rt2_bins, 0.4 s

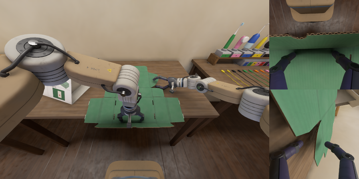R 629 -160 52, 43 82 -37, 3 40 92, 55, tips 0 -36 146, 0 35 147. L 358 18 11, 7 0 -100, -1 100 -1, 94, tips 0 54 146, 0 -56 146. Base. Head 0 44. Camera 115 -2 484, 72 0 -70, 0 -100 0

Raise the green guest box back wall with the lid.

0 128 161 128 128 128 128 145 128 128 128 128 128 128 127 128 128 128 128 128 73 128 127 128 128 130 129 128 128 128 128 128
